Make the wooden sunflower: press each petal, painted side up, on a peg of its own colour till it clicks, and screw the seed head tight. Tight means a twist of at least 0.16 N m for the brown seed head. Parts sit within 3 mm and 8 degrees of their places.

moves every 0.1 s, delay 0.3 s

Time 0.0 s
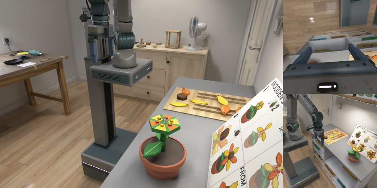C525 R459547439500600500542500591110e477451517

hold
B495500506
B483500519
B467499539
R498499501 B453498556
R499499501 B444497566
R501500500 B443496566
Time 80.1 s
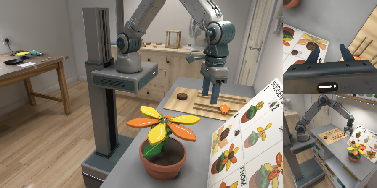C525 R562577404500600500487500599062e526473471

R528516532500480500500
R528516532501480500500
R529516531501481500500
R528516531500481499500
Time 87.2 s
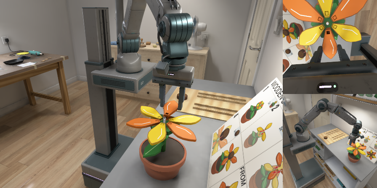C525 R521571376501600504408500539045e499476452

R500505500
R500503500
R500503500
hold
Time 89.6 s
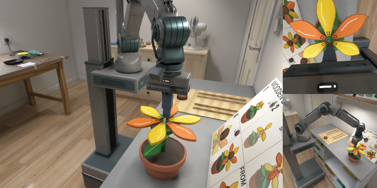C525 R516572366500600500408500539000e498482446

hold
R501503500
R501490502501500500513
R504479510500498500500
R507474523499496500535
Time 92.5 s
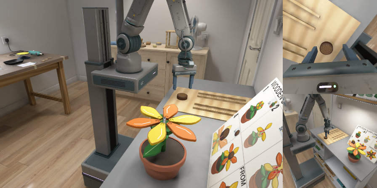C525 R553597477500600499402500481076e518459491

hold
R500500500
R500502500500500500496
R500510499
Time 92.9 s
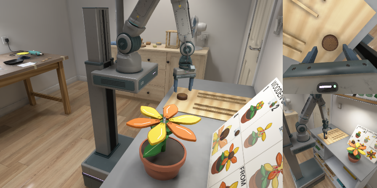C525 R556603484500600500403500476076e525462492

R500517498
R500520498
R501518499
R500511500
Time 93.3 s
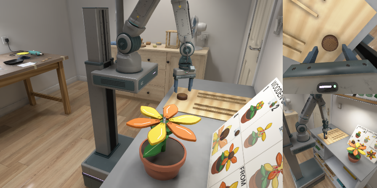C525 R556605484500600500403500476072e527463492

R500505500500500500472
hold
R500499499
hold
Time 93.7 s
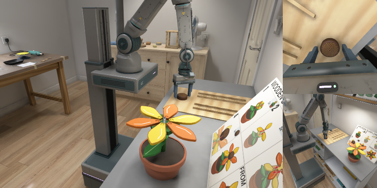C525 R556612483500600500403500476072e533468490

hold
hold
R499484496
R496469489e469479505
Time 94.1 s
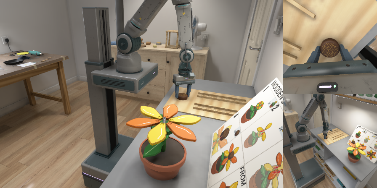C525 R556612483500600500403500476057e533468489

R490465473e462479498
R486473460500500500500e464486487
R484478451
R483479449
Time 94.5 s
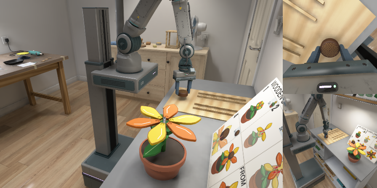C525 R555604480500600500403500476057e527464490

R483478450
R483478450
R483478451
R483479451
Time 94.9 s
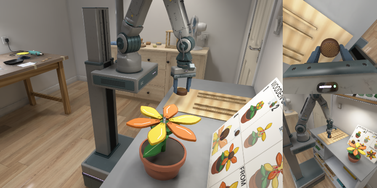C525 R548594461500600500403500476057e513459484

R484479451
R484479450
R483478450
R483479451
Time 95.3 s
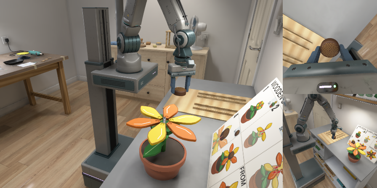C525 R541585440500600501403500476057e503458480

R483479451
R484479451
R484479450
R483481450
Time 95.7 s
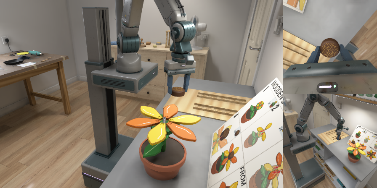C525 R534576420500600501403500476057e497459475

R483483449
R482486448e489518473
R482489448e484522468
R482493447e484527467
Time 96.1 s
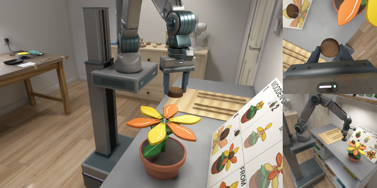C525 R527568399500600501403500476057e494463467

R482496447e485532465
R483500448e489535466
R485503456
R489505467499500499500
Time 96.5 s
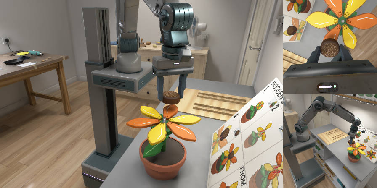C525 R520564377500600501403500476057e489472454

R494503483
hold
R500499500
hold
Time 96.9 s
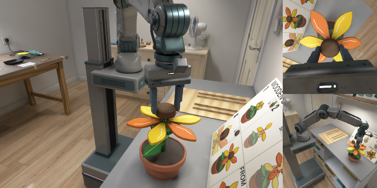C525 R514566361500600501403500476057e486485442

hold
R501503500
R501505501
R501507501
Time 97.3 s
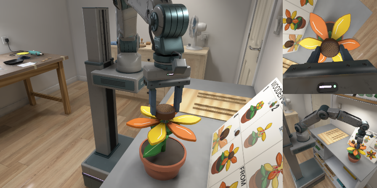C525 R514566360500600500403500476057e486486441

R500507500
R500507500
R500507500
hold
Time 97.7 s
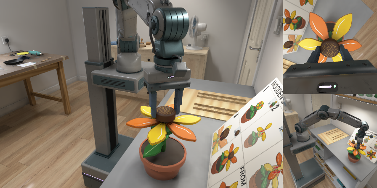C525 R515568360500600500403500476057e486487441

hold
R500504500500508500500
R500505500500519500500
R500505500501536500500
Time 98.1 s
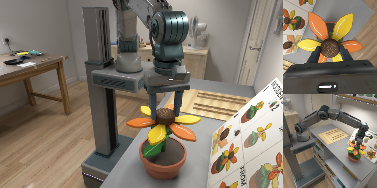C525 R515569360500600500403500476057e486487441

R500505500501550500500
R500506500501557500500
R501506500501559500500
R501506500501559500500
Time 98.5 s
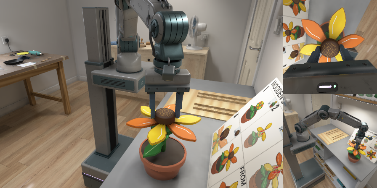C525 R514569360500600500401500511057e487487441

R501506500501559500500
R501506500501559500500
R501506500501559500500
R501506500502559500500
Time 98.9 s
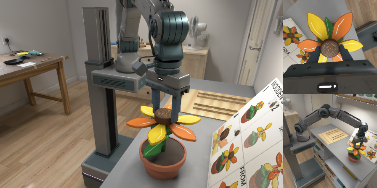C525 R514569360500600499441501581057e493486442

R501506500502560499500
R501506500501560499500
R501506500501559500500
R501506500502559500500
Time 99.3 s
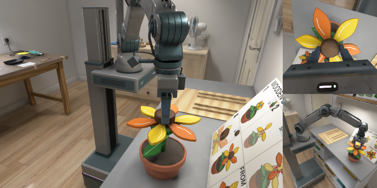C525 R514569360500600499520501598057e498486444

R501506500502555500500
R501506500501536500500
hold
hold
